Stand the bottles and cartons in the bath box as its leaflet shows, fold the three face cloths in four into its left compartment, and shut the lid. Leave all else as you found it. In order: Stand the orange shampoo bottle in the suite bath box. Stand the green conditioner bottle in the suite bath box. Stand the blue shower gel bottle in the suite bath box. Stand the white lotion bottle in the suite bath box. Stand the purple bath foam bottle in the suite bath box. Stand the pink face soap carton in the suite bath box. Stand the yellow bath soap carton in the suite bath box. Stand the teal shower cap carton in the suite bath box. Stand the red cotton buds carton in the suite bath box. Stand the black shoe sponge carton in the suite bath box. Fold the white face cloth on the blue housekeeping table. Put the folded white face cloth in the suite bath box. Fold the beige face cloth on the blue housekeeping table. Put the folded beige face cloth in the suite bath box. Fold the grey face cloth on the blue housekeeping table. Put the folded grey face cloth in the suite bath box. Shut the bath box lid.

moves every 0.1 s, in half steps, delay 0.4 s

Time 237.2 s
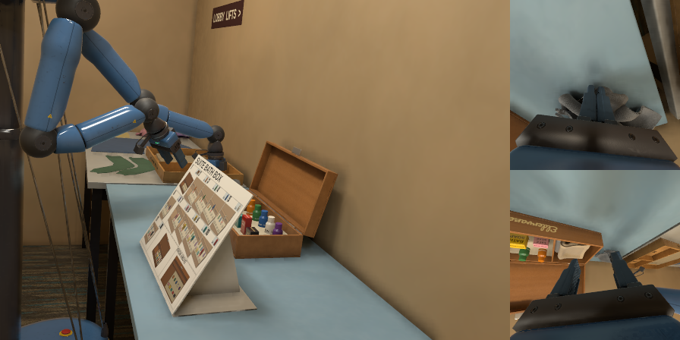C512 R444585653538577552419500559057e360564578 L474629742510599496540499592006e398543716

hold
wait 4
L496500499
L496490499
L496476499
R500498500 L499464497
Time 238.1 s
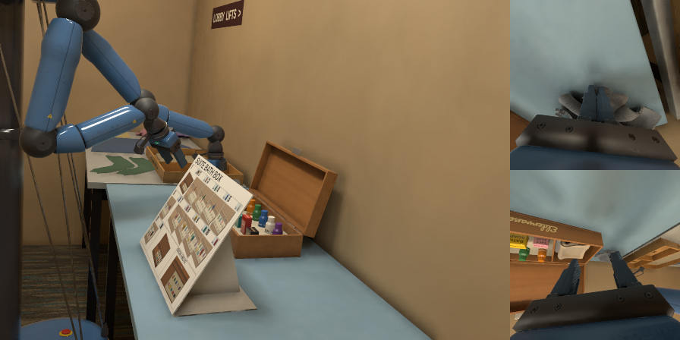C512 R444585653538577552419500559057e360564578 L474629742510599496540499592006e398543716

L499454497499500497500
L495446496498500495500
L492438493496500492500
L490432492495500492500
L490430492495500490500
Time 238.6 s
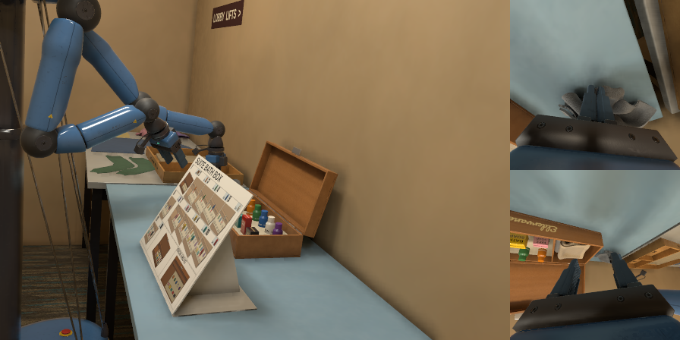C512 R444585653538577552419500559057e360564578 L474622742510599496540500592006e396545715

L493430491495500490500
L491428490493500489500
L489426490494498487500
L489426490494498487500
L488428487494498487500
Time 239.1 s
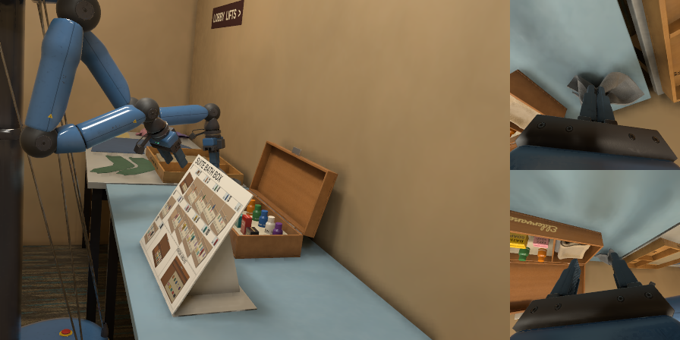C512 R444585653538577552419500559057e360564578 L471606740517598493540499592006e388552713

L488430487493498485500
L487430484492498482500
L485430484492496480500
L483428483492496480500
L482428481490496479500
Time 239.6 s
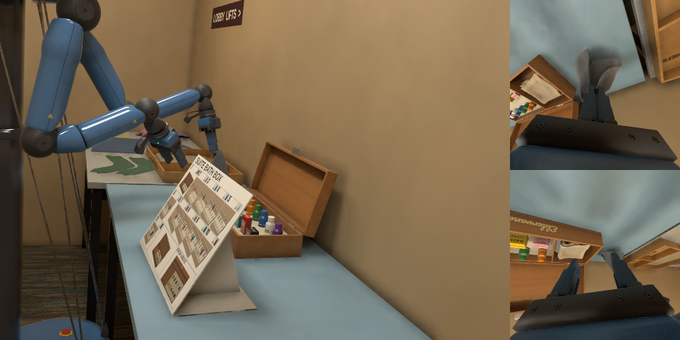C512 R444585653538577552419500559057e360564578 L469586737529595489538499592006e382555712

L483428481490496479500
L483432483492496480500
L481434482492496480500
L481436482492496480500
L479438482494496481500
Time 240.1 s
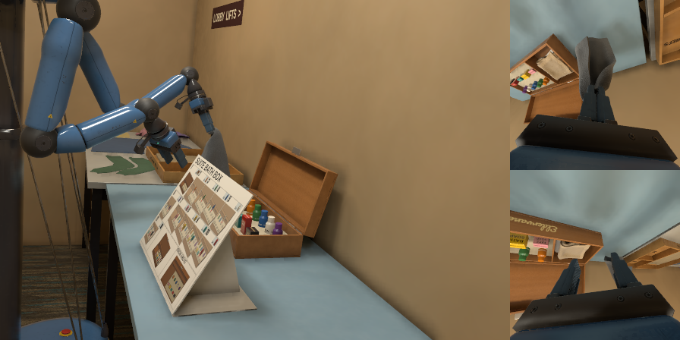C512 R444585653538577552419500559057e360564578 L464564732549586483534500594006e377558711

L475442480494496481500
L475442480494496483500
L475444480494496483500
L477450481494498483500
L484460486496498488500
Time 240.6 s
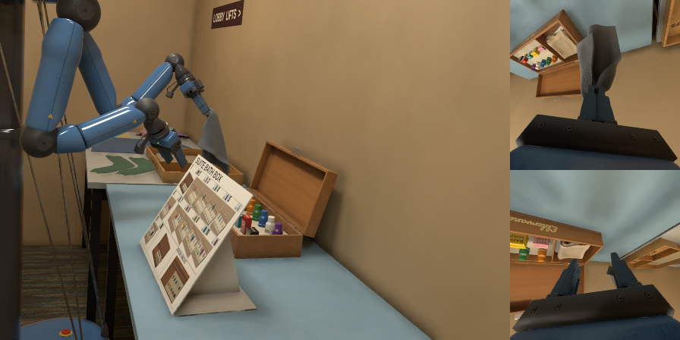C512 R444585653538577552419500559057e360564578 L458546727564574480531499595005e372560711

L488472491497498490500
L493484495
hold
hold
hold
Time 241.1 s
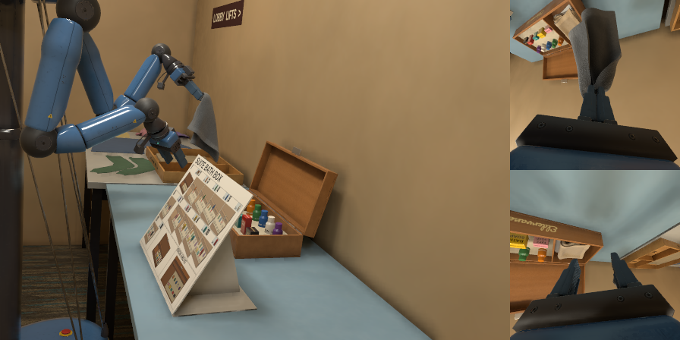C512 R444585653538577552419500559057e360564578 L452533722575563479528500596005e369561710

hold
L500500500
hold
hold
hold
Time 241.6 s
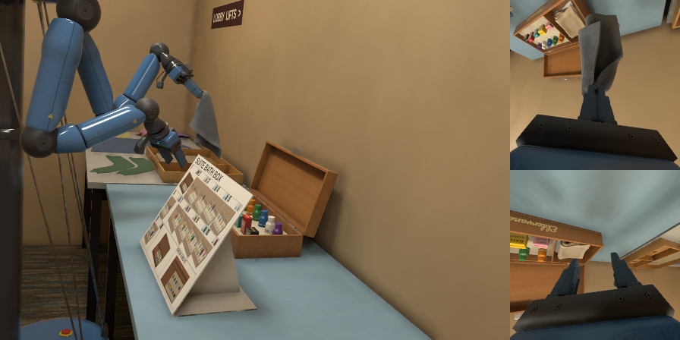C512 R444585653538577552419500559057e360564578 L451531722576562478528500596005e369561710

hold
hold
hold
hold
hold
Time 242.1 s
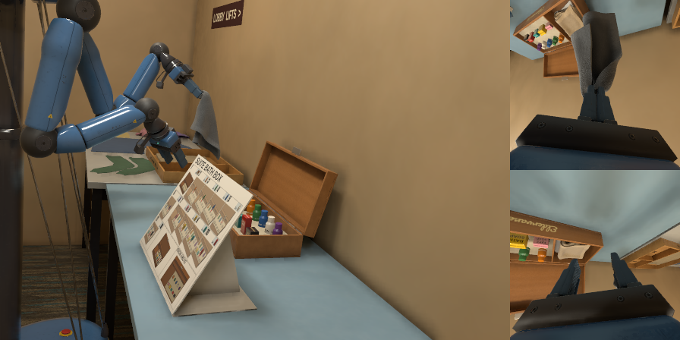C512 R444585653538577552419500559057e360564578 L451532722576562478528500596005e369561710

hold
hold
hold
hold
hold
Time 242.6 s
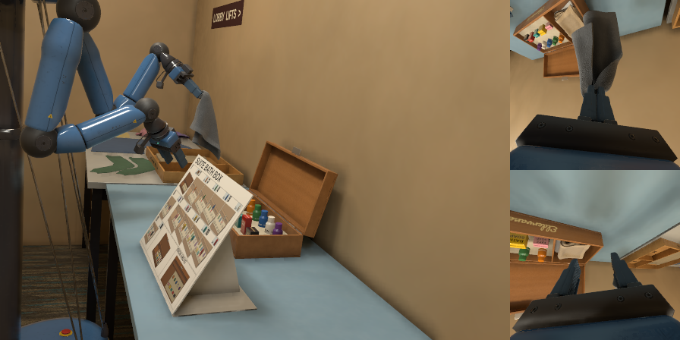C512 R444585653538577552419500559057e360564578 L451532722576562478528500596005e369561710

hold
hold
hold
hold
hold
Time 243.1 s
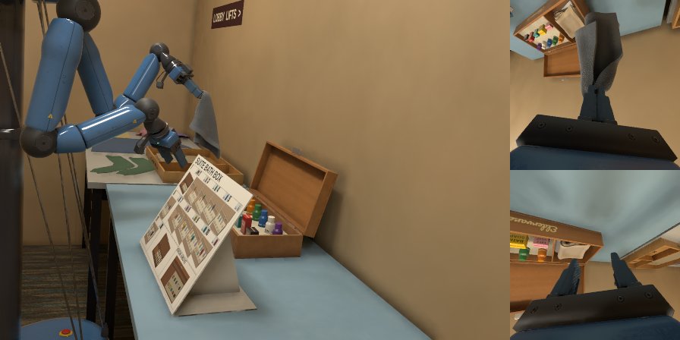C512 R444585653538577552419500559057e360564578 L451532722576562478528500596005e369561710

hold
hold
hold
hold
hold
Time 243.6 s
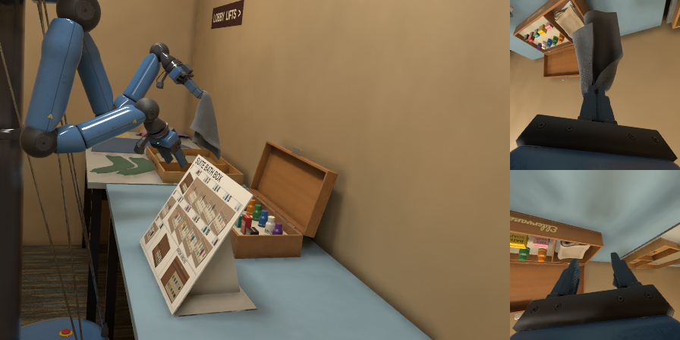C512 R444585653538577552419500559057e360564578 L451532722576562478528500596005e369561710

hold
hold
hold
hold
hold
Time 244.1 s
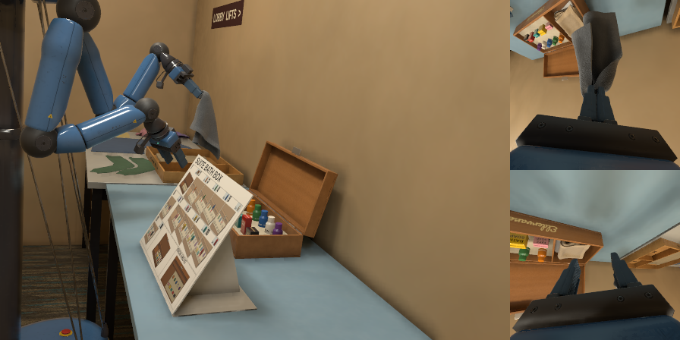C512 R444585653538577552419500559057e360564578 L451532722576562478528500596005e369561710

hold
hold
hold
hold
hold
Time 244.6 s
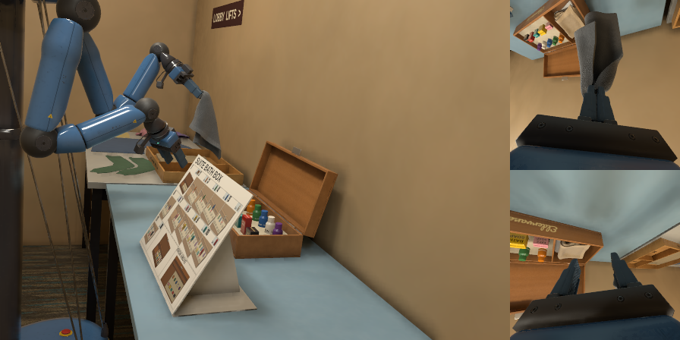C512 R444585653538577552419500559057e360564578 L451532722576562478528500596005e369561710

hold
hold
hold
hold
hold
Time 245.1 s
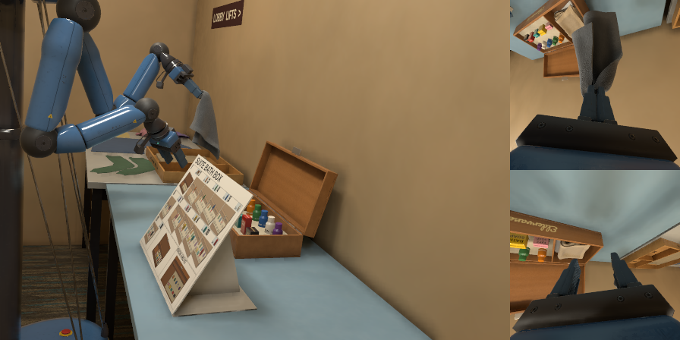C512 R444585653538577552419500559057e360564578 L451532722576562478528500596005e369561710

hold
hold
hold
R507498509505496498500
R518496519510490495500
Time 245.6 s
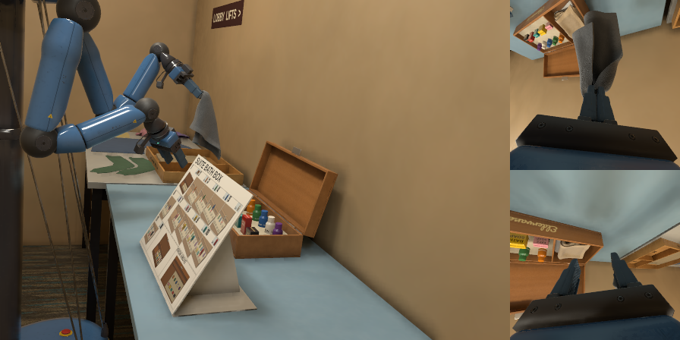C512 R444585653538577552419500559057e360564578 L451532722576562478528500596005e369561710

R531492531515486493500
R541490540521482490503
R546488544521478489500
R546488544522478487500
R543488545524478487500
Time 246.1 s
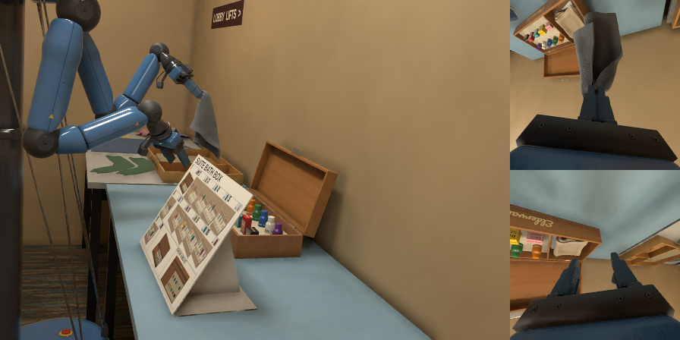C512 R447585656537573558416499555057e361564580 L451531722576562478528500596005e369561710

R542488547525478490504
R540490549522478491500
R537494550522480493500
R534498553521480495500
R530500558521480495503
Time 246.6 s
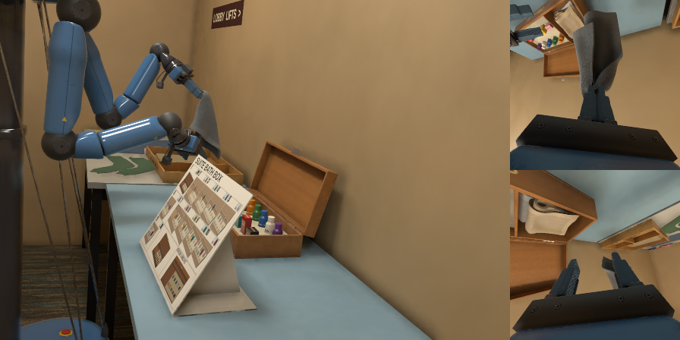C512 R459582669529555578407499536061e370566587 L451532722576562478528500596005e369561710

R527502559520480497500
R528502557520480497500
R529502555520480497500
R526502552520482499500
R521500542516486497500
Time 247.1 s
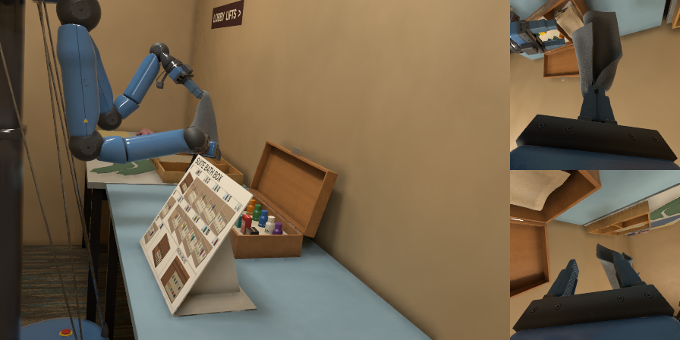C512 R469581684515535592401499516064e386566595 L452532722576562478527500596005e369561710

R513500528510490497500
R506500513504494499500
hold
R498500499
hold
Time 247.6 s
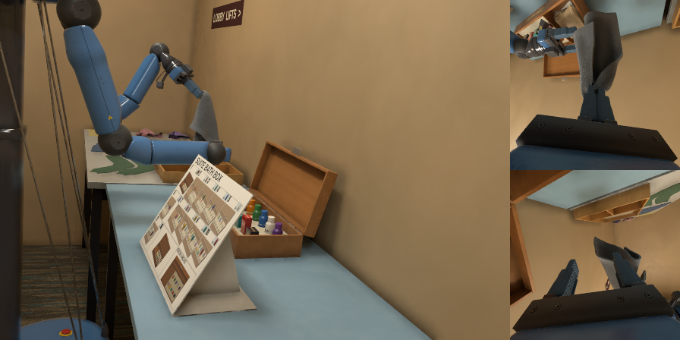C512 R476582698499518598400500499064e404562604 L452532722576562478527500596005e369561710

hold
hold
hold
hold
R499504508500496500500
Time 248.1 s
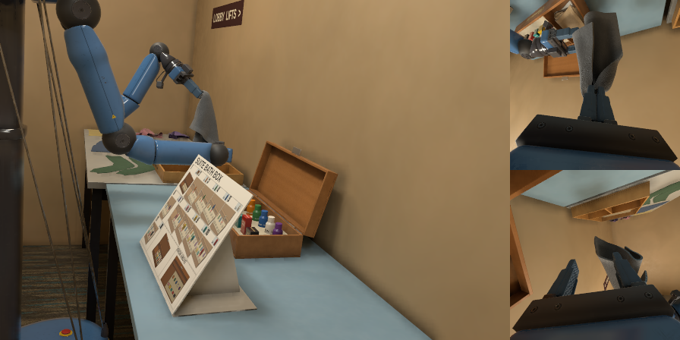C512 R476582699498517599400500498064e407561606 L451532722576562478528500596005e369561710

R498508518500492500496
R498512529502486501500
R497516537504482499494
R498516542504482499500
R496516541502484501494
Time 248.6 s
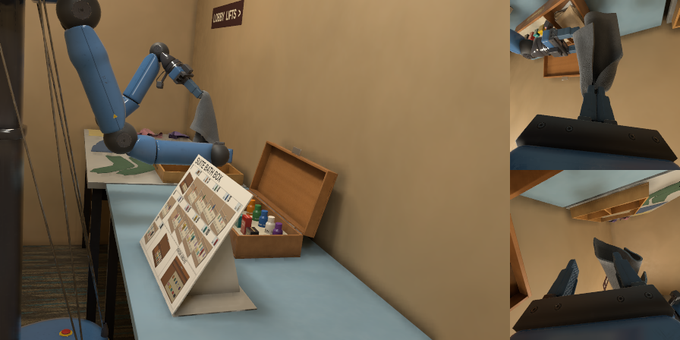C512 R476582700496517598400500496064e407561606 L451531722576562478528500596005e369561710

R494510538500490500500
R491506535500494500500
R492504533
R492502533500500500496
R493504531
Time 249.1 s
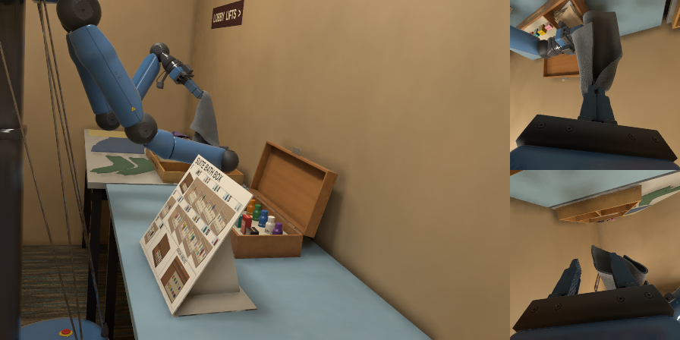C512 R475587711481514597402500480054e420553615 L452532722576562478527500596005e369561710

R493504531
R495502532
R493502530498500499497
R494502523
R496500516500500500500
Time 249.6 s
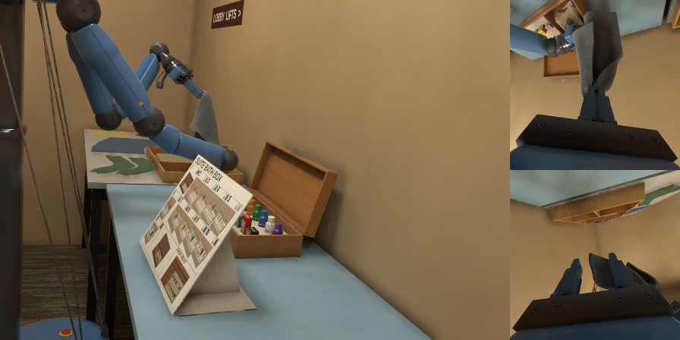C512 R473588720479513597402500479050e424548622 L451532722576562478528500596005e369561710

hold
hold
hold
hold
hold
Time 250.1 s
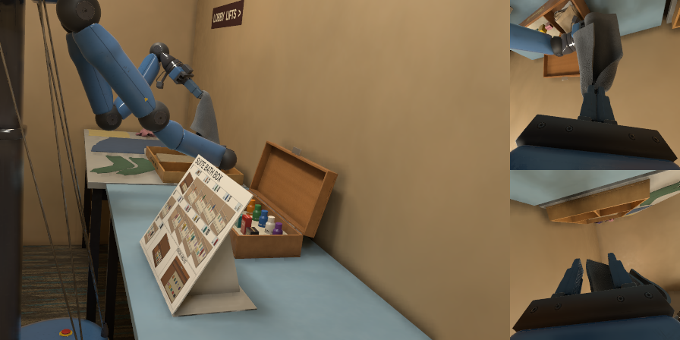C512 R472588727479514597402500479047e426544627 L451532722576562478528500596005e369561710

hold
hold
hold
R500500500500500500494
hold
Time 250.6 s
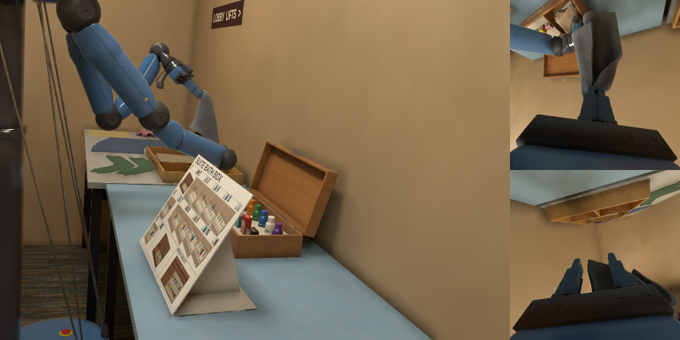C512 R472588726479514597402500479047e427544627 L452532722576562478528500596005e369561710

R498498499500500500494
R498500499500500500496
hold
hold
R500498500500500500494
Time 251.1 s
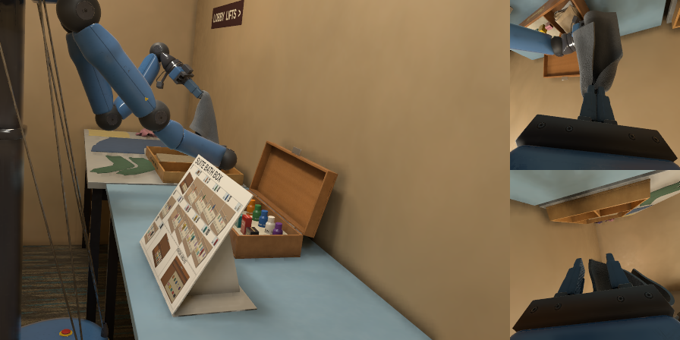C512 R472588727479514597402500479041e427544627 L452532722576562478528500596005e369561710

hold
R500500500500500500496
R500500500500500500494
R500498500500500500494
R498498499500500500493
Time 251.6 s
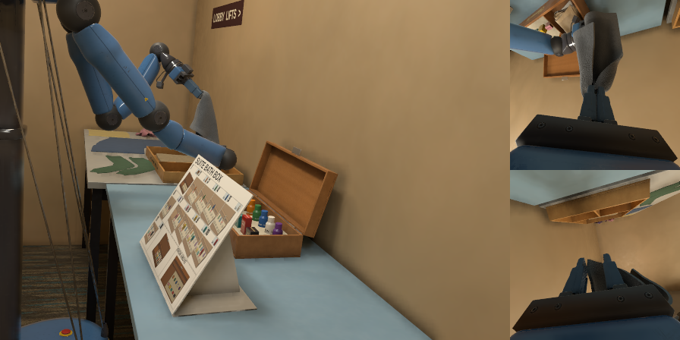C512 R472588727479514597402500479032e427544627 L452532722576562478528500596005e369561710

R498500499
hold
hold
R500498500500500500494
hold
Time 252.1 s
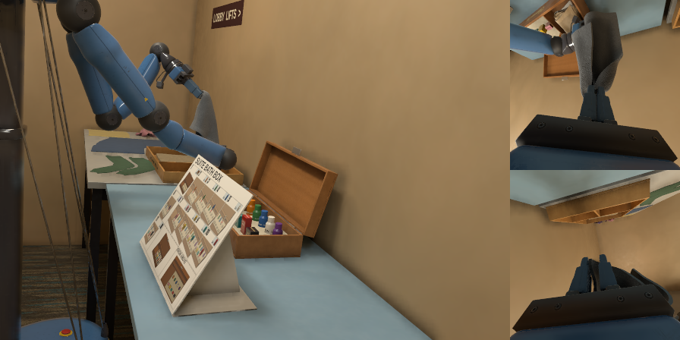C512 R472588726479514597402500479019e426544627 L452532722576562478528500596005e369561710

R500500500500500500497
hold
hold
R500500500500500500497
hold
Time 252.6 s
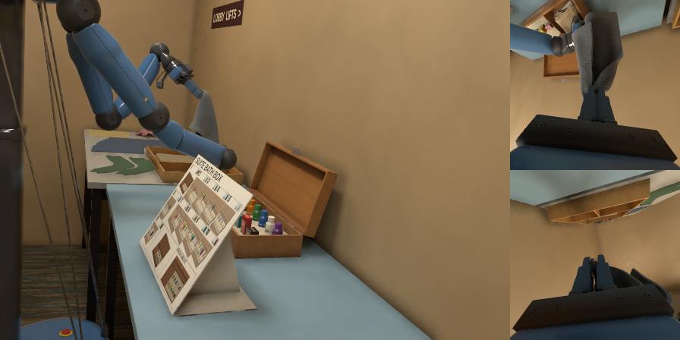C512 R472588727479514597402500479013e426544627 L452532722576562478528500596005e369561710

R498498499500500500497
hold
hold
hold
hold
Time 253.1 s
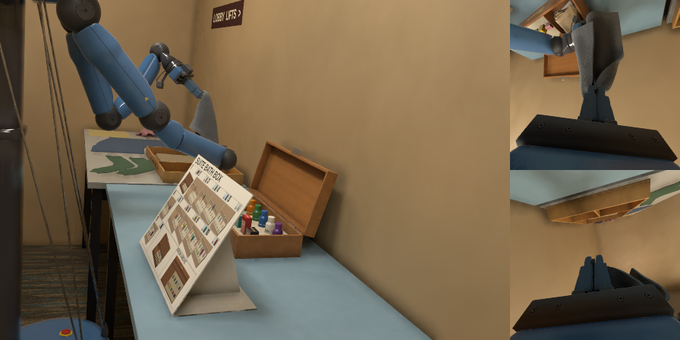C512 R472588727479514597402500479007e427544627 L452532722576562478528500596005e369561710

hold
hold
R500500500
hold
hold
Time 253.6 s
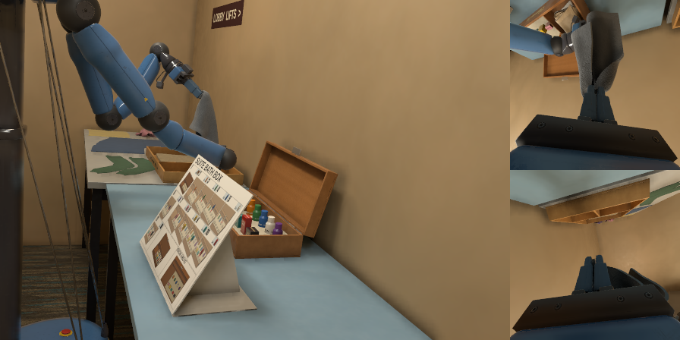C512 R472588727479514597402500479007e426544627 L451532722576562478528500596005e369561710

hold
hold
hold
hold
hold
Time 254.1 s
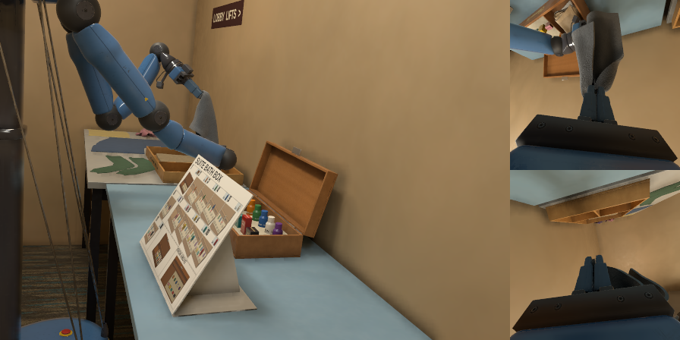C512 R472588727479514597402500479007e427544627 L452532722576562478528500596005e369561710

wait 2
R501498498
R499492491497502497500 L497504503
R496484482493504495500 L495510507
R494476470487506495500 L491514512
R492466463483508494500 L488518515
R492462457482510491500 L488520517500498500500
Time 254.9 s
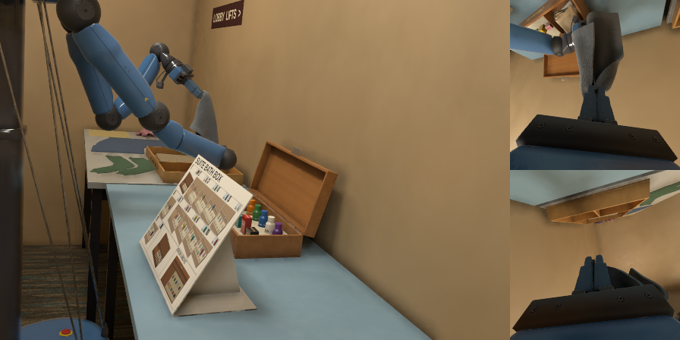C512 R472588727479514597402500479007e426544627 L452532722576562478528500596005e369561710

R493460455483510489500 L488522517
R493458455482510491500 L489524519
R493458455480510491500 L489524519
R490458458481510489500 L488526517
R488456462481512487500 L488526515
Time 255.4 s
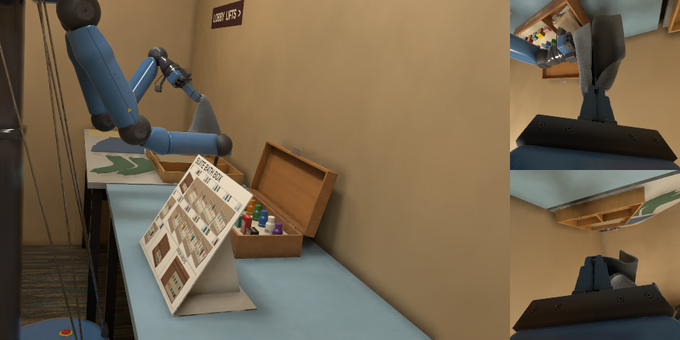C512 R470581718487528595401503485007e413556616 L449536725576562479527500596005e364562709

R486454469480512484500 L490526509
R484452475479512482500 L491524507
R482448479480514480500 L490526505
R482448481480514478500 L490528505
R482448481478514477500 L490528505
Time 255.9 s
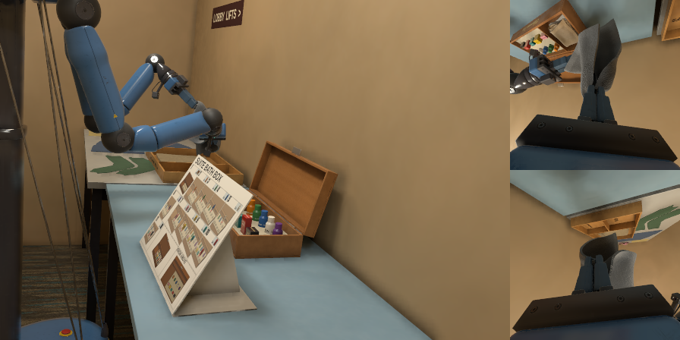C512 R468570706500546589401512494007e404561609 L446543730576562479527500596005e359564707

R482448481478514477500 L490528505
R483448481480514478500 L492528504
R484448479480514478500 L492526504
R483452483480512478500 L493524502
R481456487478510477500 L492524497
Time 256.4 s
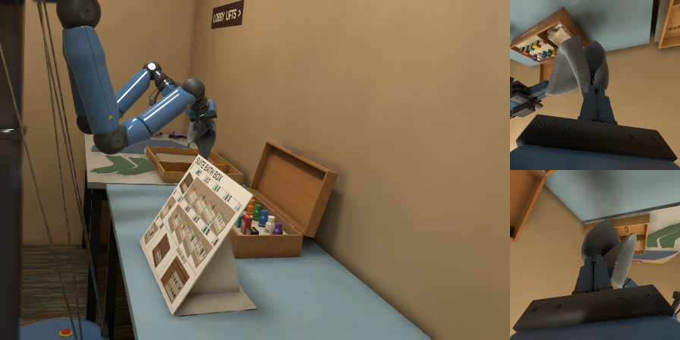C512 R463556699522561576405531503007e399563610 L443551732576562479527500596005e353565703

R481458493479508475500 L494522494
R480460497479506475500 L497522490
R479462499479506475500 L498520487
R479464499479504475500 L498518487
R480464497479504475500 L498518487
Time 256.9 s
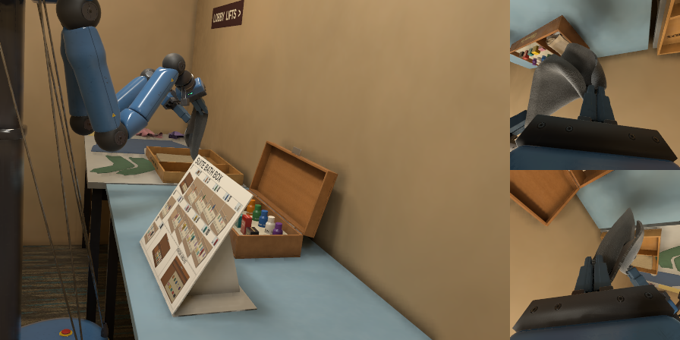C512 R458542694544567560414551506007e398561616 L441558732576562479527500596005e348566699

R480462497479506475500 L498518487
R483468500484504479500 L497516490
R487478500488502485500 L498510493
R494488498 L499506496
hold
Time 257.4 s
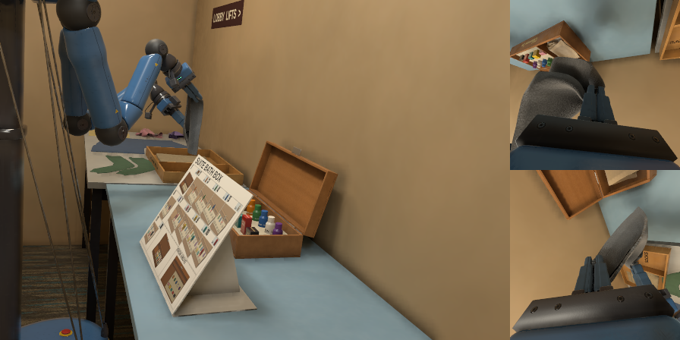C512 R453533693561565546428569499007e395559625 L441563729576562479527500596005e344567695

hold
hold
hold
L500498500500500500540
L500498500500500500540
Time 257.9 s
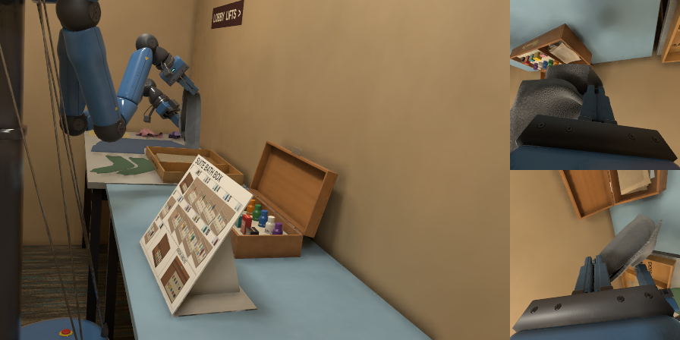C512 R450527693571561537437578493007e393557629 L441567727576562479527500596005e342567693

L498500499500500500540
R500500500 L498500499500500500540
L500500500500500500537
hold
hold
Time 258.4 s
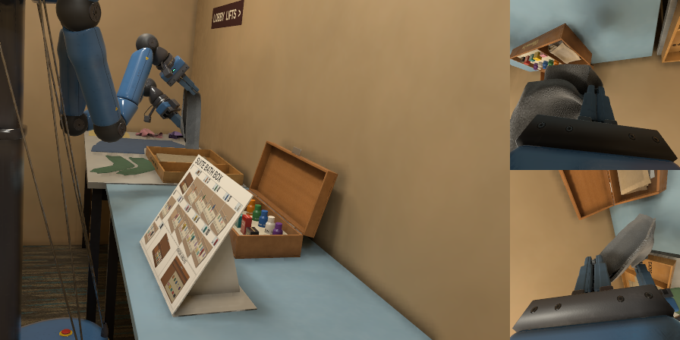C512 R450527693571561537437578493007e393557629 L441567727576562479527500596005e342567693

hold
hold
L496498501
L491494501
L485488505
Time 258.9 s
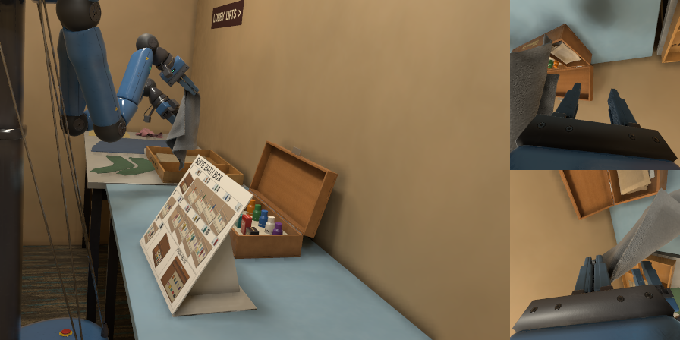C512 R450527693571561537437578493007e393557629 L441567727576562479527500596051e342567693

L478484507
L476482508
L474484507500500500503
L473486509499502497500
L472494513498506495506
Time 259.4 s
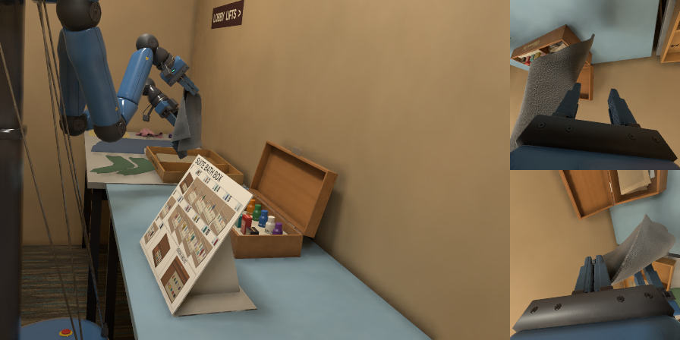C512 R450527693571561537437578493007e393557629 L439565728576562479527500596051e342567693

L469508514496514492500
L468520518495520490508
L467526520494522487500
L465528519494522487504
L465528519494522487500
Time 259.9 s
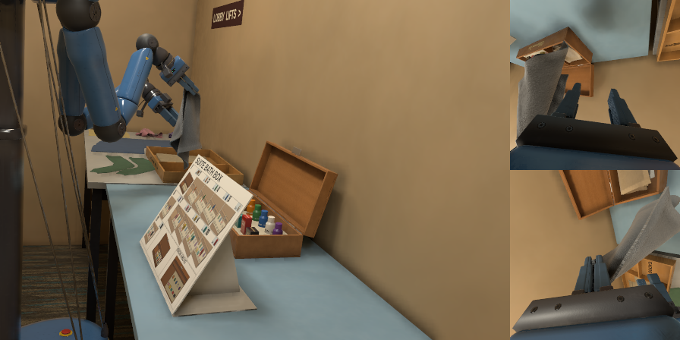C512 R450527693571561537437578493007e393557629 L431562730576560477529500596052e341567692

L465528519492524486500
L470524517493520489500
L478518513496514492500
L487510506499508496500
hold
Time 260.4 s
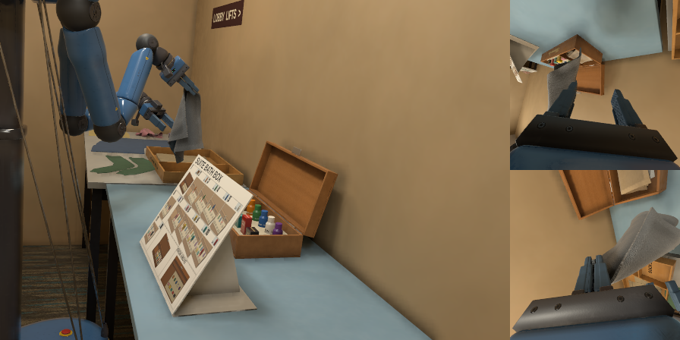C512 R450527693571561537437578493007e393557629 L422569736576549458548501588064e342567694

L498500499
hold
hold
hold
hold
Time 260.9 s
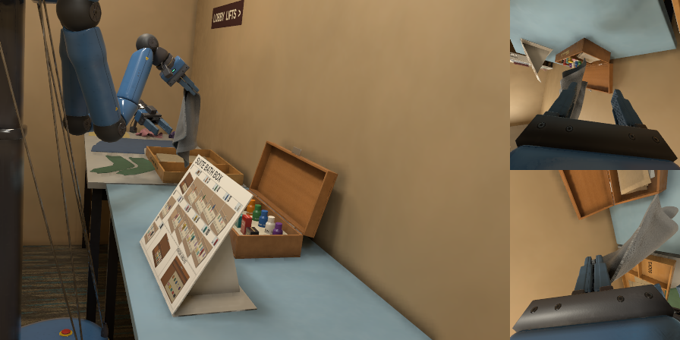C512 R450527693571561537437578493007e393557629 L417573739574542447558500581064e343567698

hold
hold
hold
hold
hold
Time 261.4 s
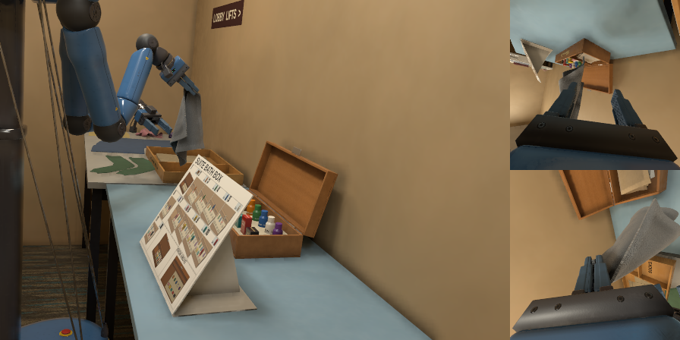C512 R450527693571561537437578493007e393557629 L417573739574542448558500582064e343567698

hold
hold
hold
hold
hold
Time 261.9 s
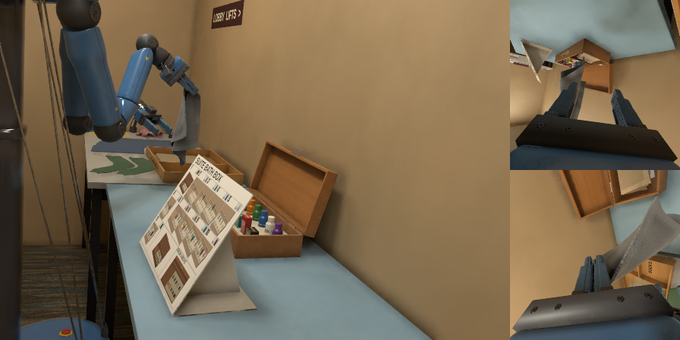C512 R450527693571561537437578493007e393557629 L417573739574542448558500582064e343567698

hold
hold
hold
hold
hold
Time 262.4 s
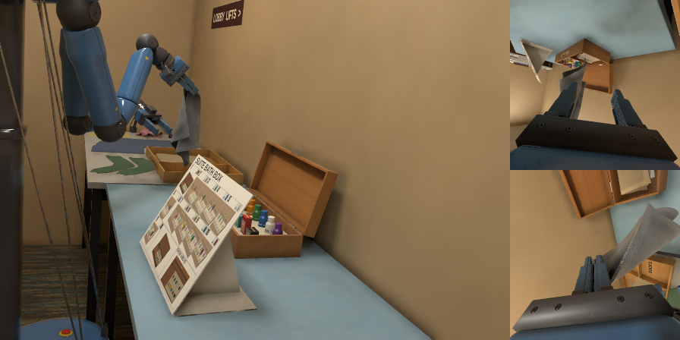C512 R450527693571561537437578493007e393557629 L417573739574542448558500582064e343567698

hold
hold
hold
hold
hold
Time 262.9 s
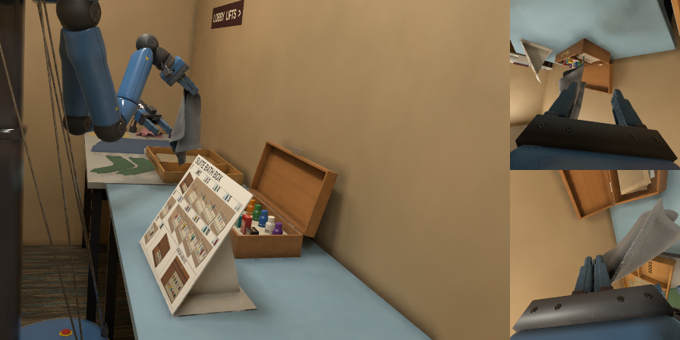C512 R450527693571561537437578493007e393557629 L417573739574542448558500582064e343567698

hold
hold
hold
hold
hold
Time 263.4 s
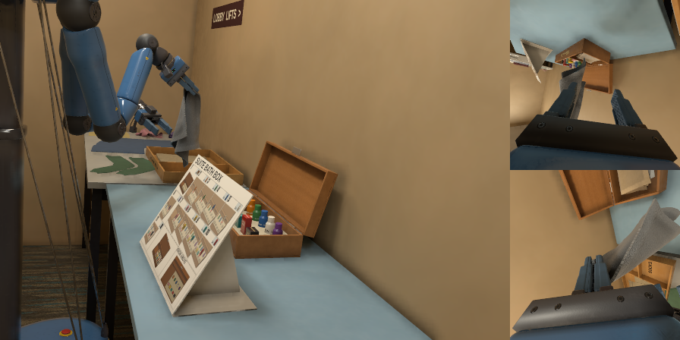C512 R450527693571561537437578493007e393557629 L417573739574542448558500582064e343567698

hold
hold
hold
hold
hold
